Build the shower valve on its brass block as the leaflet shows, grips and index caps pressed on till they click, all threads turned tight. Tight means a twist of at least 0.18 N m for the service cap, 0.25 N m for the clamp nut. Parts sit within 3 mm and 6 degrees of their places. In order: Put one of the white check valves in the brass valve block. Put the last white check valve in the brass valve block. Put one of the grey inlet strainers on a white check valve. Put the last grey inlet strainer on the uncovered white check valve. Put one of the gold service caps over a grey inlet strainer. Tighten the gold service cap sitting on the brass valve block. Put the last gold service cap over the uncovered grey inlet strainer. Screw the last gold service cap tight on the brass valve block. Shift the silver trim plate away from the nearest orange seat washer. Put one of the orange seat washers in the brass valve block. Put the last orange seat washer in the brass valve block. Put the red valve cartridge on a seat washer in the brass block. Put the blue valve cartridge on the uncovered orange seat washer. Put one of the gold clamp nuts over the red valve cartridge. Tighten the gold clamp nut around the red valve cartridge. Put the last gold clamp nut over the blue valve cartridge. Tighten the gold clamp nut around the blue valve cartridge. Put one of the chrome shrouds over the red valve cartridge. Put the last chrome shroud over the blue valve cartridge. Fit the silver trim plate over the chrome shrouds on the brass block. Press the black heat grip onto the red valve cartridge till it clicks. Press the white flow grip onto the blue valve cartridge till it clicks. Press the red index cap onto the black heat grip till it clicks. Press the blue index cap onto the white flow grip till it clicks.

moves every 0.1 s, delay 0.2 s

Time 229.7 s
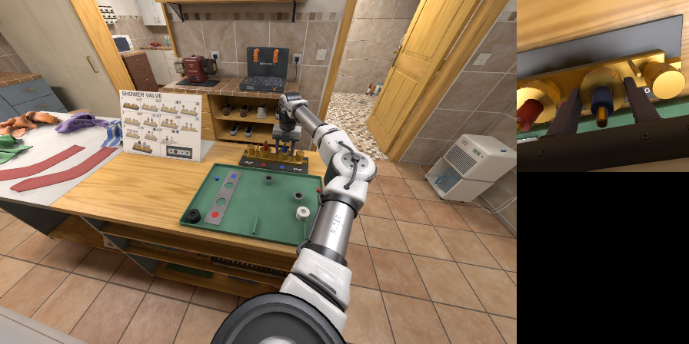C542 R529616411499600500595500470053e551566324

R500500501501557500500
R500500501501557501500
R500500501501557501500
R500500501501557501500
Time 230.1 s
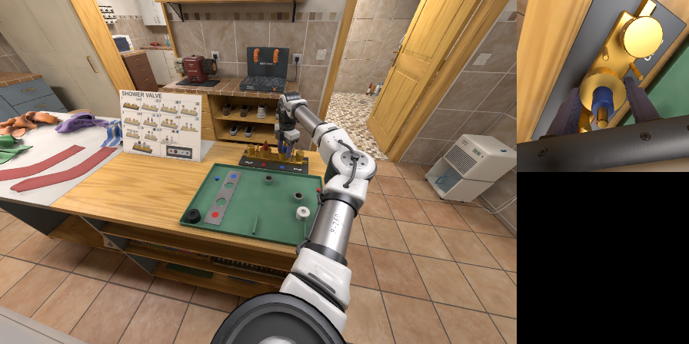C542 R529616411500600499542499409053e550565324

R500500501502557501500
R500500500502557500500e503502499
R500500500502557500500
R500500500502553500500
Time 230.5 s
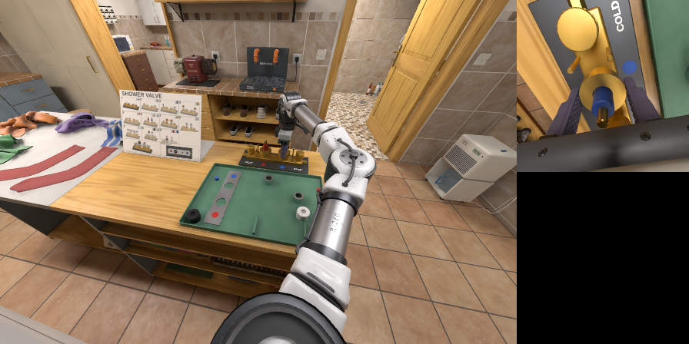C542 R529616411500600499461499408053e550564324

R500499500501534500500
hold
hold
hold
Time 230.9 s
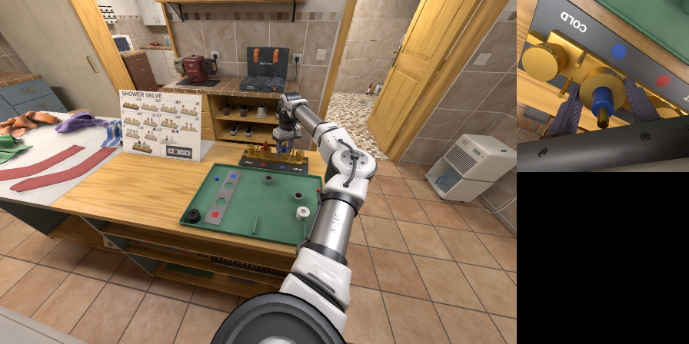C542 R529616411499600499415499447053e550564324

R500499500
hold
hold
hold
R500499500501500499510
R500499500501500499505
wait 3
